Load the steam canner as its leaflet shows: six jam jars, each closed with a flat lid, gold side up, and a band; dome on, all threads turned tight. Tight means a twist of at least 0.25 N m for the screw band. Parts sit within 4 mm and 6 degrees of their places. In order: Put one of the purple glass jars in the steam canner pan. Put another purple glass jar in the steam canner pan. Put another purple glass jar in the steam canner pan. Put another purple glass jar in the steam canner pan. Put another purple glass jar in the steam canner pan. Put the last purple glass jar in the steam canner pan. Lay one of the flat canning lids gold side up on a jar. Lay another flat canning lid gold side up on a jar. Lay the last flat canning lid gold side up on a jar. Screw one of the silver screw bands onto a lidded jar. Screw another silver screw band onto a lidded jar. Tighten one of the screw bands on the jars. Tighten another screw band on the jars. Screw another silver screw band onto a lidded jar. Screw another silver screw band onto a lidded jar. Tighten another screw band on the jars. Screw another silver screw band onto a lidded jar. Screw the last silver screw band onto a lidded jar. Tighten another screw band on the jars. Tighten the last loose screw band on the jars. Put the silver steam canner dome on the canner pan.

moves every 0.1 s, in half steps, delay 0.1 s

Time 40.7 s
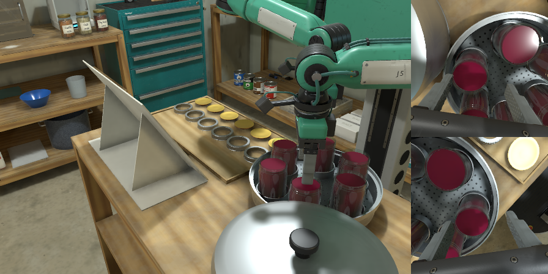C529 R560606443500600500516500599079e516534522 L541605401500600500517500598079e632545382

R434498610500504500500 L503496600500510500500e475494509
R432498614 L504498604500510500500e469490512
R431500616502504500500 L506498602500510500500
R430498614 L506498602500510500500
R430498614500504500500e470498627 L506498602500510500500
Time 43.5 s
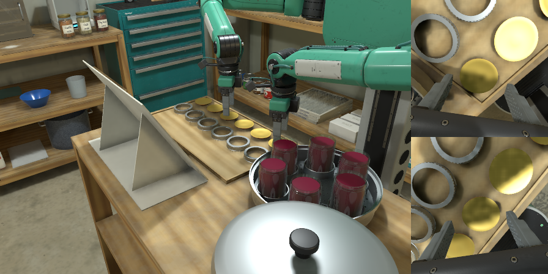C529 R510627522500600501524500597079e500544610 L544626472500600500541500591079e600554400

R504526503 L498526498
R504532503 L500532498
R502526502 L502526498
R502514500 L502514500
L502504502
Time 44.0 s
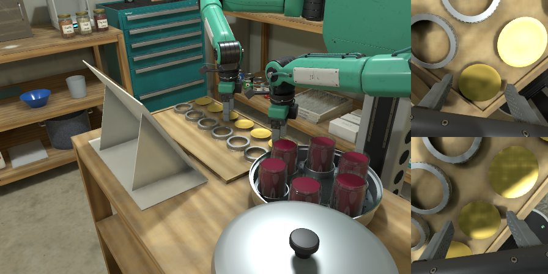C529 R510633523500600501524499597079e500547610 L543632472500600500541500591079e600558400

hold
hold
R502498500500500500483 L502498500500500500483
hold
hold
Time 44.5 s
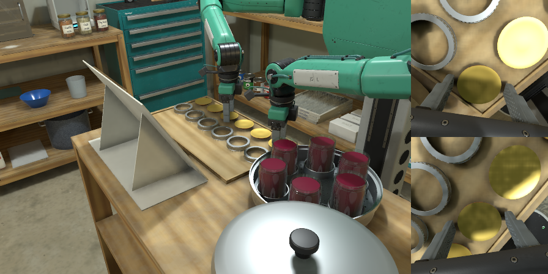C529 R511633523500600500524500597076e500547610 L543632472500600500541500591075e599558401

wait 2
R502492500 L504490499
R502480500 L504480497
R503456494 L503458496500500502500
R506436483 L505438491e509464491
R511422458 L513422480e520454481
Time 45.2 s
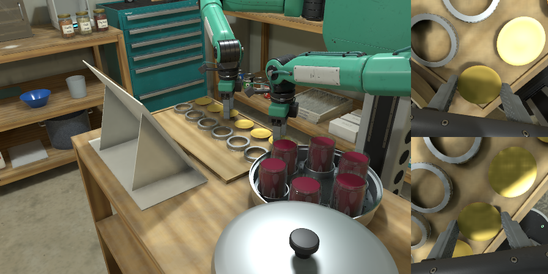C529 R511629522500600500524500597064e500546610 L543628472500600500541500591064e600556400

R515418431 L522418467
R519420403500500500500 L530420452
R521428384e487462387 L535430441
R522448376e492468376 L538448438
R524468376e498482375 L538470438
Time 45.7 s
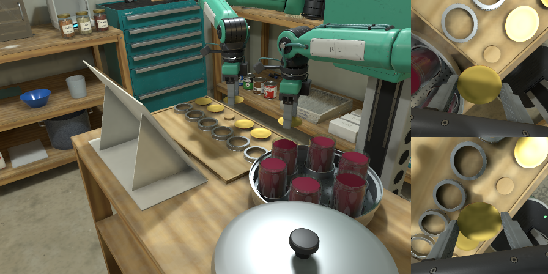C529 R513612507500600500524500597064e497536593 L548610464499600500541500591064e610545392

R524488378e503496374 L538486438
R522496378 L538496438
R522500378 L538500440
R522500380 L538500440e563498475
R522498378 L538498440
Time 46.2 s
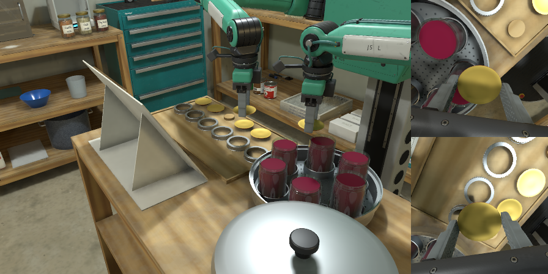C529 R519606471500600501524499597064e499534560 L558605446499600500541500591064e627544384

R520498378 L537496441
R520500378 L537498441
R520500380 L537498441500500498500
R520500380 L537498441
R519500386 L535498443
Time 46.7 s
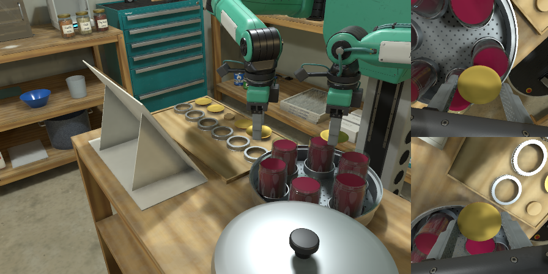C529 R525606439500600501524499597064e511538530 L568605430500600500541500591064e645544378

R517500401 L532500451
R512500422 L525500462e544498494
R506500451 L515498478
R501502478 L507498491
hold
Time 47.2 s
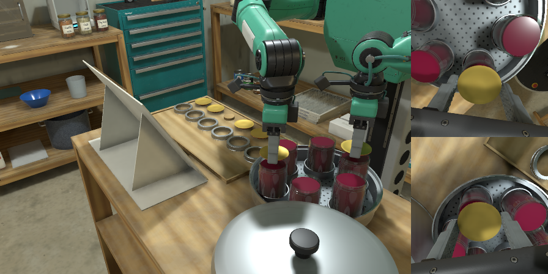C529 R529606415500600501524499597064e527542508 L575605418500600500541500591064e658545377

R496500503498500500500
R498498502
hold
hold
hold
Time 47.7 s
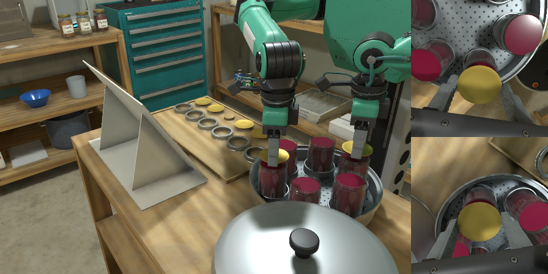C529 R529607414500600500524500597064e528543507 L575605417500600500541500591064e658545377

R499498506 L499498504
R499498508 L499498506
hold
hold
hold
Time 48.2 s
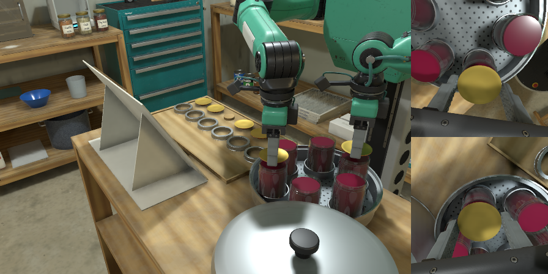C529 R529607414500600500524500597064e527543508 L575605418500600500541500591064e658545377

R500512502 L502512502
R500524502 L502524502
R500524502 L500524502
R500512502 L500512502
R503504504
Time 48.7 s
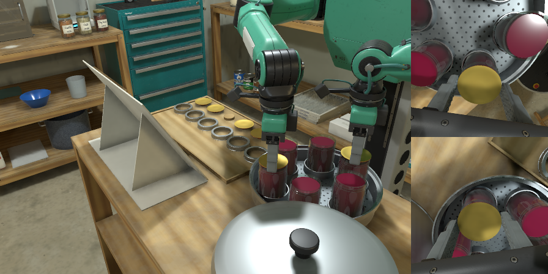C529 R529611414500600500524500597064e528545507 L575610418500600500541500591064e658547376

hold
L500500502
hold
hold
hold
R500498502500500500515 L500498502500500502515
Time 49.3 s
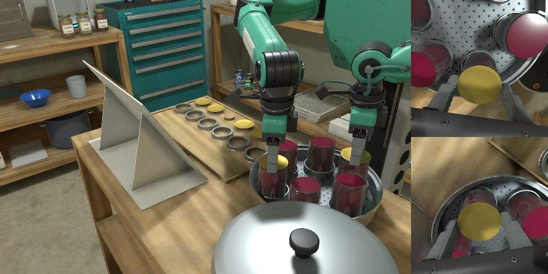C529 R529611414500600500524500597064e528545507 L575610418500600500541500591064e658547376

hold
L500498502500500500500
R501498504 L501496504
R501494504 L501492504
R501484504 L501484504
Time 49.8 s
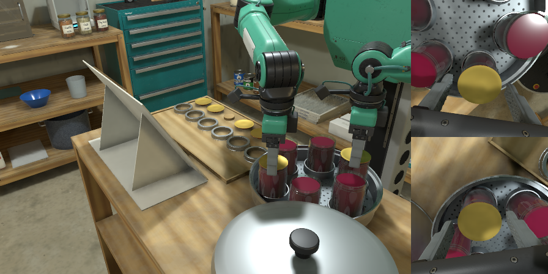C529 R529611414500600500524500597079e528545507 L575610418500600500541500591079e658547376

R501474504 L501476504
R501470506 L501470504
R496474519 L495474511
R493484539 L487484522
R483494569 L477494541
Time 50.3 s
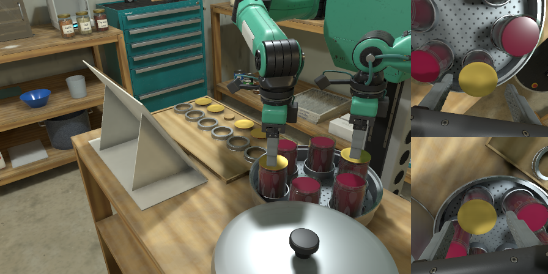C529 R528606416500600500524500597079e527542509 L574605419500600500541500591079e658545377

R477498600e431480586 L467498559e441492508
R470498623e425474607 L461498572
R469496633e429480616 L456498577
R470496637500500500500 L456498578
R470498637 L456498577
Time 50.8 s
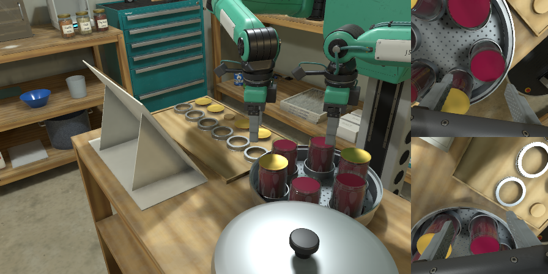C529 R522605444500600500524500597079e509536532 L565604435500600500541500591079e642543379

R470500637 L456498577
R468498637 L454498579
R468498637e475494628 L456500578e414496540
R468498637e483494631 L456500578
R470500637e492500634 L456498577
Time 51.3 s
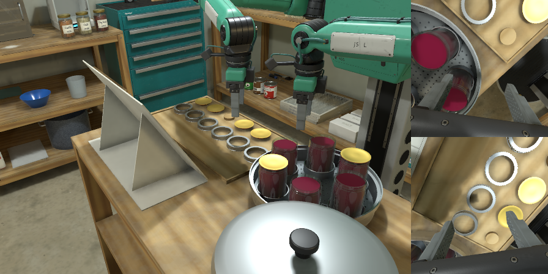C529 R513606479500600499524501597079e498534566 L553605455500600500541500591079e620543387

R470500637e500506637 L456498577
R470508635e509512632 L456508577
R470522635e518520633 L456522577
R470542637e526532632 L458542576
R471560633e533538625 L457560574
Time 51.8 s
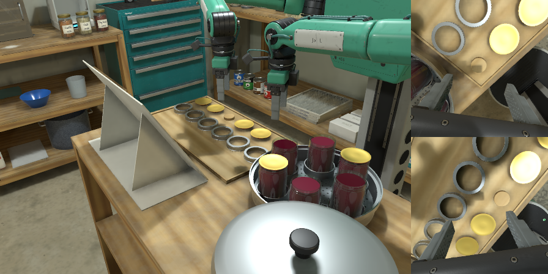C529 R505609514500600499524501597079e499536602 L541608475501600500541499591079e600543400

R474570621e537538608 L463570568
R479570602 L469572557
R487556570 L479558537500500502500
R495534537 L490536517
R500518514 L499518506
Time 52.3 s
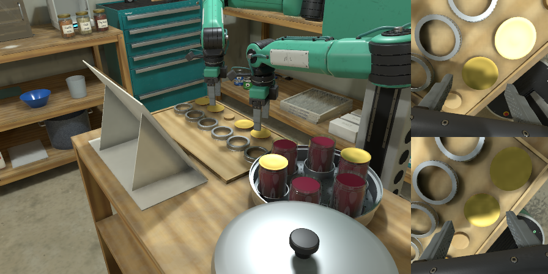C529 R499625539500600499524501597079e508545628 L532624490501600500541500591079e586554414

hold
hold
L502498500
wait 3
R503496496 L504498497
L503498496
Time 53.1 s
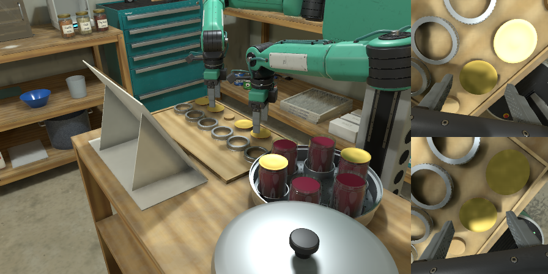C529 R499627540500600500524500597079e509546630 L532626490500600500541500591079e586555415

hold
hold
hold
R502514500 L502514502
R502528498 L502528502
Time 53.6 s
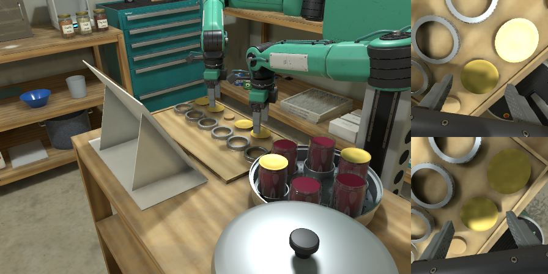C529 R499627540500600500524500597079e508546629 L532626489500600500541500591079e586555414

R504532497 L502532500
R504526499 L502526498
R502514502 L504516499
R502504500
hold
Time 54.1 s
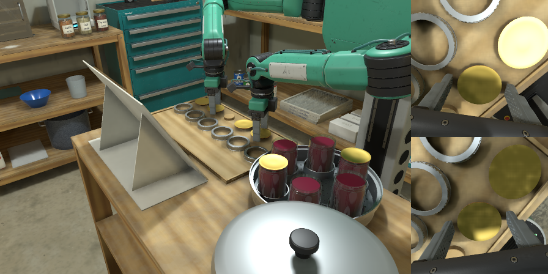C529 R499633540500600500524500597079e507548628 L532633489500600500541500591079e586559415

hold
R502498500500500500483 L502498500500500500483
hold
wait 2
R502496500 L502496500
R502490500 L502490500e498492502
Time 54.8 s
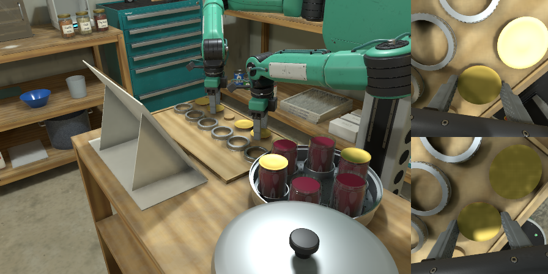C529 R499634540500600500524500597064e507548628 L532633490500600500541500591064e586559415

R504478497 L504480497e500482498
R506456487e497484494 L507458489
R512436472e491474479 L511436474
R524420440 L519418447
R538420410 L530420419
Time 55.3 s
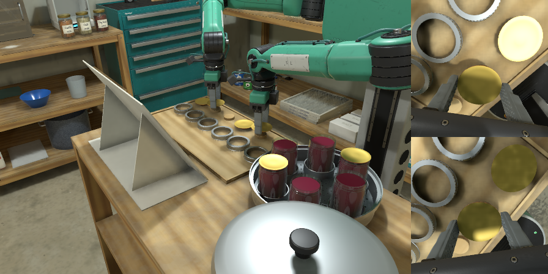C529 R500625537500600500524500597064e507545627 L533624488500600500541500591064e587553413

R547420385 L537422398
R550426374e465458374 L540426388
R552448372e472464365 L543446385
R553470370e479476358 L543466385
R553488368e487492354 L543486385
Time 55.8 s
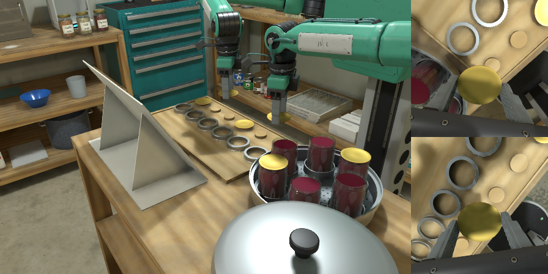C529 R511607509500600500524500597064e499535600 L541606462500600501541500591064e606543395

R553494370e497496357 L543494385
R553498370e507500358 L543500385
R554498372e518504358 L543498385
R552500372e526506363 L541498386
R552500372 L541498386
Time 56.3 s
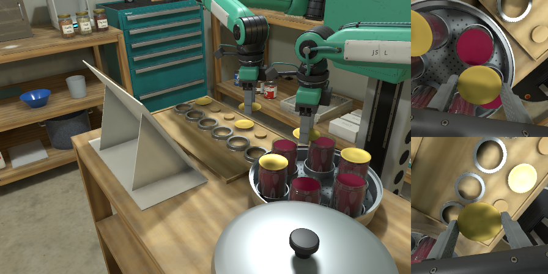C529 R523606478500600501524499597064e499533563 L551604435500600501541500591064e631543382

R550498372 L541498386
R548498377 L540500390
R542500393 L534500405
R533500417 L529502428e544500494
R518502451 L517502457
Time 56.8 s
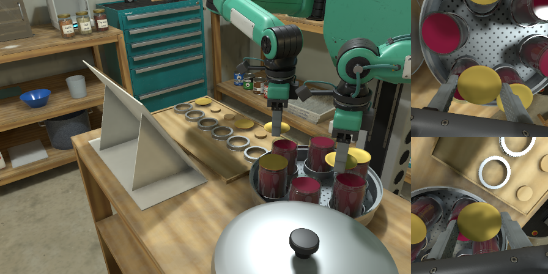C529 R536606445500600501524499597064e510536531 L561605405500600501541499591064e652546377

R507502477 L508500481
L501500496
hold
hold
hold
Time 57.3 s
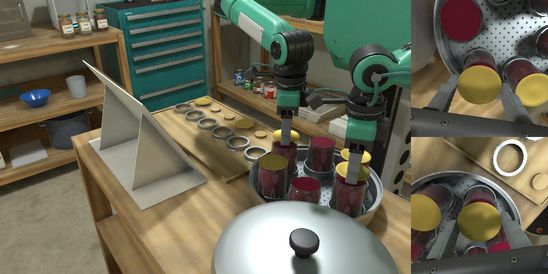C529 R540607435500600500524500597064e514537524 L564605396500600500541500591064e656545377

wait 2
R499498506 L499498506
hold
R499498506
R501498504 L501496504
hold
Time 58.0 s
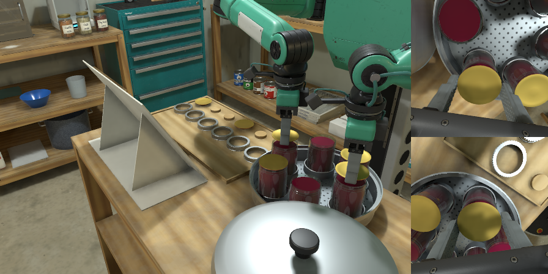C529 R540607436500600500524500597064e514537525 L564606397500600500541500591064e655545377

hold
R500506502 L500506502
R502520502 L502520502
R502524502 L502524502
R500518502 L502516502
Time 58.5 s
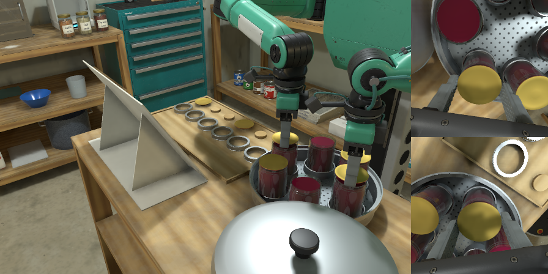C529 R540609436500600500524500597064e514538524 L564608397500600500541500591064e655546377

R500508502 L500506502
hold
hold
R500498502500500500515 L500500502500500500515
hold
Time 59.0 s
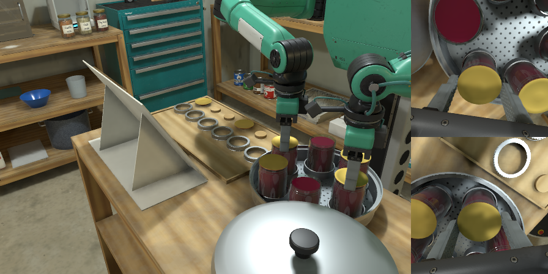C529 R540611436500600500524500597064e514540524 L564610396500600500541500591064e655547377

hold
L501498504
hold
R501492504 L501492504
R501484504 L500484502
R501476504 L500474502
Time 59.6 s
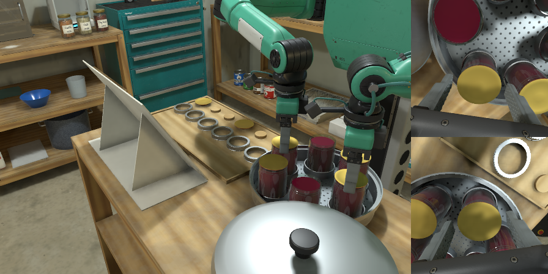C529 R540611436500600500524500597079e514540524 L564610397500600500541500591079e655547377

R501470506 L501468504
R494474519 L494474519
R485486540 L487486538
R469494571e466488561 L476494564e454494506
R457498599e455486587 L465498589e439492510
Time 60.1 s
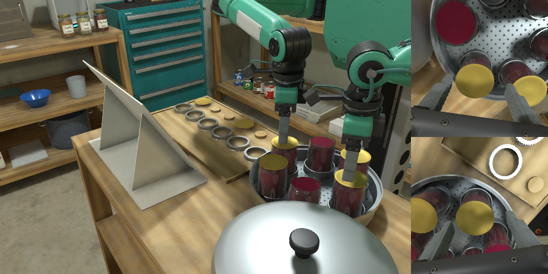C529 R539606439500600500524500597079e512536528 L563604400500600501541500591079e653545377

R451498617 L458498608e423496514
R448498626 L455498615e414498520
R447498630 L455498617e407496527
R447498632 L455498619e404494533
R447500632 L455498619
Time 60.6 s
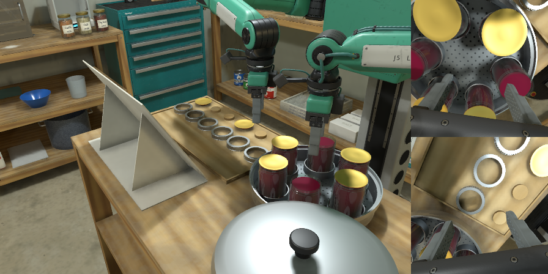C529 R526606468500600500524500597079e500533556 L552604426500600500541500591079e634543381

R445498630 L455496617
R445498630 L455498617
R447498630e508506634 L455498617e403498557
R447500632e518506635 L457500617e404496565
R449500630e526512632 L457498615e410498570
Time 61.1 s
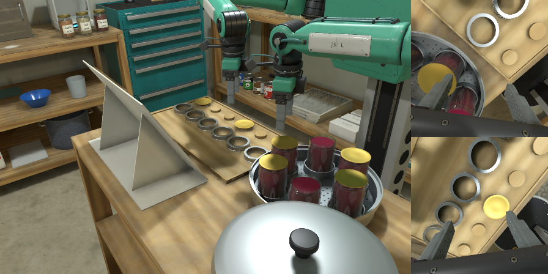C529 R511606502500600500524500597079e498535593 L540604457500600500541500591079e609543394

R447510630e533522629 L457510617500500502500e412508578
R446522628e540528622 L455524617e416518584
R448542628e547536613 L457544615e419532587
R450560626e550540604 L456562613e426540595
R455570615e548538584 L461572602
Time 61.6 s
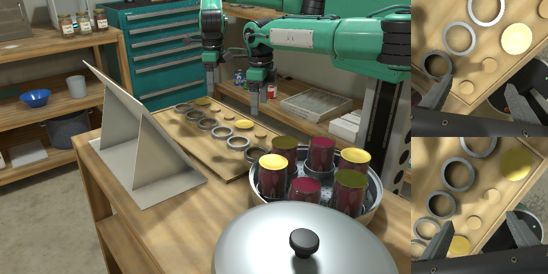C529 R497610535500600499524501597079e508540627 L528609487500600500540500591079e586545414

R461570598e541528563 L467570585
R475554568e528520541 L479554557
R487532536 L490534532
R496512513 L497514510
R500504502 L500506500
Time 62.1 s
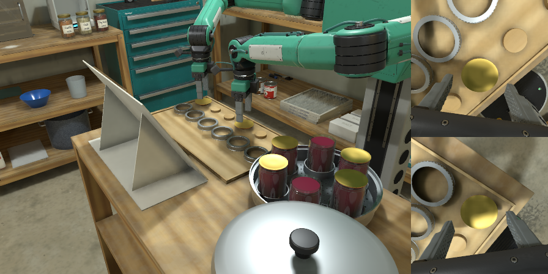C529 R488626557500600500524500597079e517547643 L521625507500600500540500591079e575554432

L502500498
hold
hold
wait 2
R503496496 L503498496
R505496495
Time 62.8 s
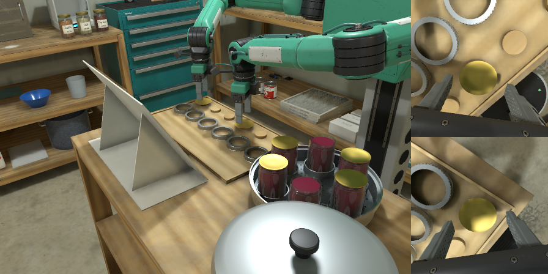C529 R488627557500600500524500597079e517548643 L521626507500600500541500591079e575555432

hold
hold
hold
R502512498 L504512499
R500526498 L504526499
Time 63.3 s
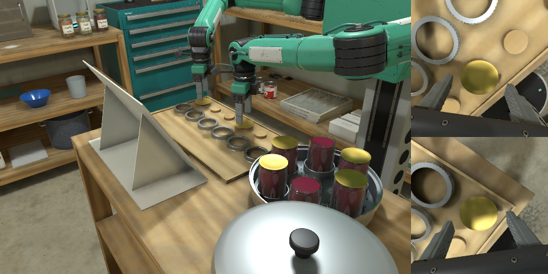C529 R488627557500600500524500597079e517548642 L521626507500600500540500591079e575555432

R500532498 L504532499
R502526500 L502526500
R504514499 L502516500
hold
hold
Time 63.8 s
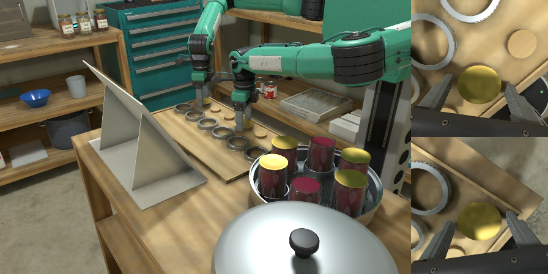C529 R488633557500600500524500597079e516549641 L521632507500600500540500591079e575559432

R502498500
hold
hold
R502498500
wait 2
R502498502500500500484 L502498500500500500483
hold
R502498500
R502498498500500500497 L504498499
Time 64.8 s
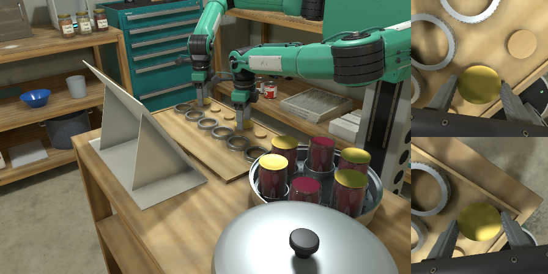C529 R488633557500600500524500597064e516549641 L521632507500600500540500591064e575559433

hold
R502498500
R502494500 L502494500
R504486499 L502486498
R509468493 L503468492
R515446480 L506446481
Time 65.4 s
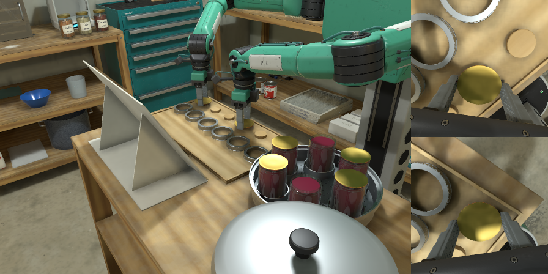C529 R488633557500600500524500597064e516549641 L521631507500600500540500591064e575559432

R530426454 L511428458e516456466
R547418425e470468456 L515420433
R562418403e456462427 L518420409
R572422388e450460410 L521422396
R577438383e450462394 L522436392
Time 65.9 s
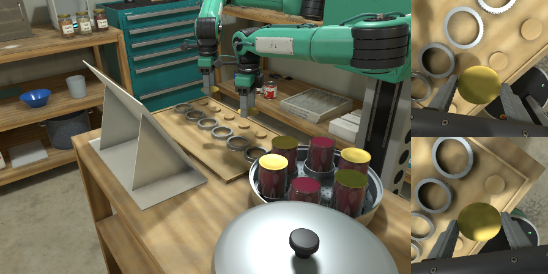C529 R496615543500600500524500597064e511543633 L523614494500600500541500591064e581548421

R575462383e452468385 L522460392
R573480383e459474372 L522480394
R575492383e464484370 L520492392
R577498383e473488360 L522498392
R577498383e483492357 L522498392
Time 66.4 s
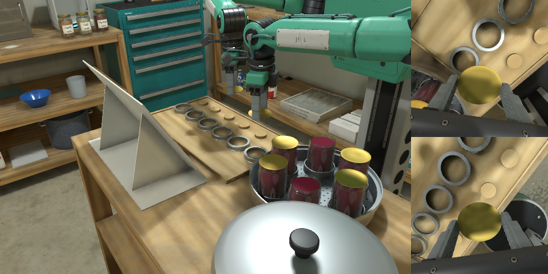C529 R515606513500600501524499597064e499535602 L528605466500600501541500591064e597543403

R575498383e493492358 L524500392
R575498383e503494358 L522500390
R575498383 L522498392
R576498385 L522498394
R576498385 L522498394
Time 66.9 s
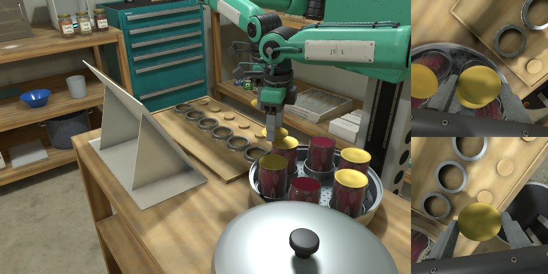C529 R535606482500600501524499597064e499532565 L533605437500600501541500591064e614543390

R576498385 L522498392
R574498387e550504376 L520498394
R572498386 L520498394
R565498397 L519498403e533496488
R557500412 L515498417e525500491
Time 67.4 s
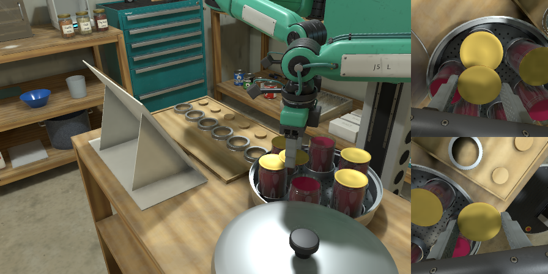C529 R554606452500600501524499597064e510533532 L538605409500600501541499591064e628545383

R540500438 L511498444e517504494
R522500465 L506500471e508506497
R506500487 L503500490e498502500
L500498500
L500498502498500500500
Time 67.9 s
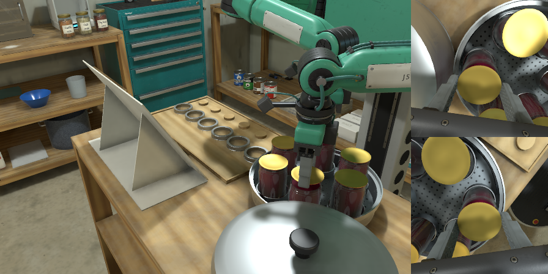C529 R564607437500600501524499597064e520535518 L541605395500600501541499591064e633545381

hold
hold
hold
L501496504
R499498506 L499496506
L499498508
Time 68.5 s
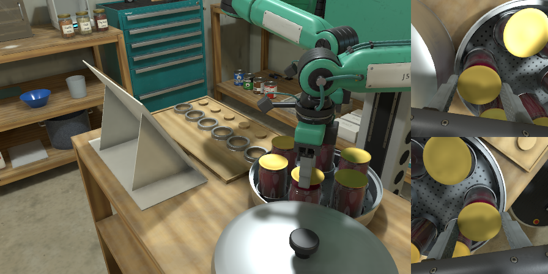C529 R563607437500600500524500597064e520535518 L541605395500600500541500591064e633545381

hold
hold
hold
R502512502 L502510502
R502524502 L502522502
R500524502 L502522500
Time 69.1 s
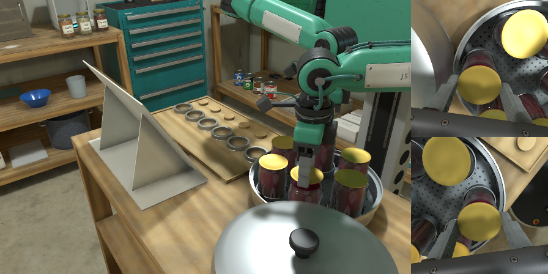C529 R563607437500600500524500597064e519536518 L541606396500600500541500591064e633545381

R500514502 L500514500
R501506504
hold
hold
R500498502
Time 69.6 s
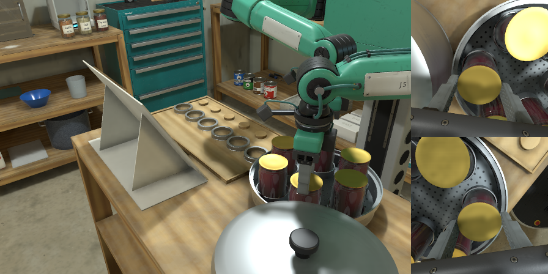C529 R563611437500600500524500597064e519538517 L541610395500600500541500591064e633547381

hold
hold
hold
R500498502500500500520 L501500504500500500520
hold
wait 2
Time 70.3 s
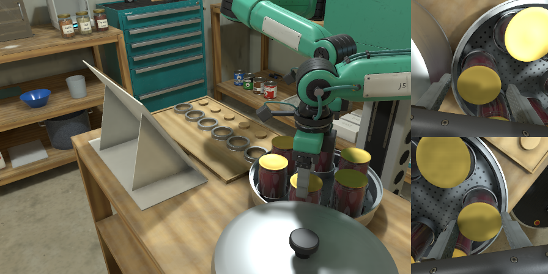C529 R563611437500600501524499597064e519538517 L541610395500600501541500591084e633547381

hold
hold
hold
R501494504 L502492502
R503486504 L502482502
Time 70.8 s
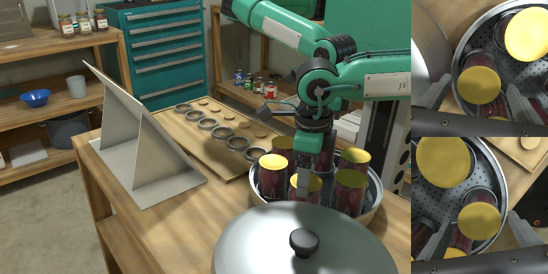C529 R563611437500600501524499597084e519538517 L541610395500600500541500591084e633547381

R501476506 L501472504500498500500
R495468511 L499468508500494500500
R477476527 L495478525498482500500
R456488546498502500500 L489488542498466500500
R433496569 L484496563500448500500
